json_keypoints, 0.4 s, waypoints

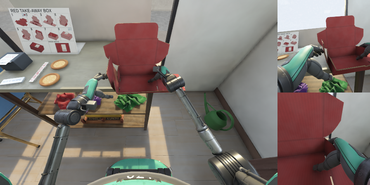R 614 -93 843, 44 48 -76, 88 -41 24, 84, tips 25 -2 125, 21 98 125, 4 97 125, -12 92 122, -28 92 108. L 474 149 899, 56 -51 -65, -82 -22 -53, 89, tips 15 5 124, 21 -100 125, 4 -98 125, -12 -99 122, -28 -99 105. Base. Head 0 45. Camera 133 -1 1287, 62 0 -79, 0 -100 0
{"right": {"points": [561.7, -151.2, 934.5, 568.6, -71.8, 830.8, 659.8, -114.6, 856.2], "thumb": [24.5, -1.7, 125.0], "index": [20.9, 98.0, 124.8], "middle": [3.7, 96.5, 125.4], "ring": [-12.4, 91.9, 121.7], "little": [-27.5, 92.2, 108.2]}, "left": {"points": [406.9, 210.6, 977.1, 429.1, 137.2, 869.8, 518.5, 161.2, 927.3], "thumb": [15.2, 4.9, 124.0], "index": [21.1, -100.0, 124.9], "middle": [4.0, -98.1, 125.2], "ring": [-12.5, -98.8, 121.9], "little": [-27.5, -99.1, 105.1]}, "base": [0.0, 0.0, 0.000], "head": [0.001, 0.781]}

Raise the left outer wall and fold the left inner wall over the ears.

{"right": {"points": [560.4, -147.3, 922.0, 574.6, -73.2, 818.6, 652.8, -110.2, 841.5], "thumb": [15.7, 8.5, 126.2], "index": [20.9, 90.4, 126.1], "middle": [3.7, 93.0, 125.4], "ring": [-12.5, 92.5, 121.7], "little": [-27.2, 93.8, 107.3]}, "left": {"points": [407.4, 165.7, 978.5, 447.0, 104.5, 873.0, 516.9, 123.2, 927.2], "thumb": [15.1, -9.8, 125.1], "index": [21.2, -91.7, 125.9], "middle": [4.0, -93.9, 125.2], "ring": [-12.5, -92.4, 121.9], "little": [-27.5, -93.7, 107.6]}}
